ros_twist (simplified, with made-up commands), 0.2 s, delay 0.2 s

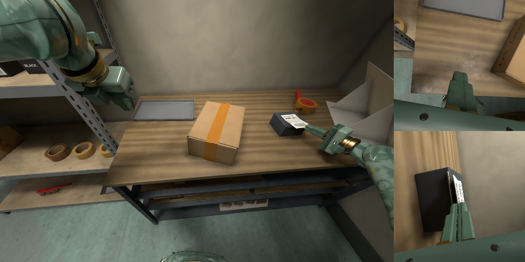R 607 -476 92, 86 48 -18, 15 10 98, 0. L 457 222 287, 42 0 -91, 0 -100 0, 0. Base. Head 3 45. Camera 154 4 499, 71 4 -71, 5 -100 0

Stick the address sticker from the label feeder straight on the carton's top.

right_twist: {linear: {x: -0.027, y: -0.014, z: 0.119}, angular: {x: 0.00, y: 0.00, z: 0.00}}
right_gripper: {position: 0.000}
left_twist: {linear: {x: 0.000, y: 0.000, z: 0.000}, angular: {x: 0.00, y: 0.00, z: 0.00}}
left_gripper: {position: 0.000}
cmd_vel: {linear: {x: 0.000, y: 0.000}, angular: {z: 0.00}}
head: {pan: 0.00, tilt: 0.00}
